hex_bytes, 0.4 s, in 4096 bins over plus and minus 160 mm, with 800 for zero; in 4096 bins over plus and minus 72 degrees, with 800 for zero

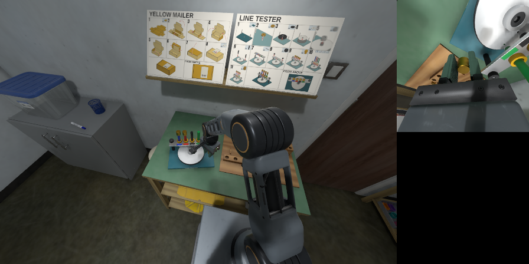R 59 646 430, 0 100 -1, -70 1 72, 25. Base. Camera 774, 0 74 67, 100 0 0

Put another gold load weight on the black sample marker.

8CCB885607F9800A71C44800800800
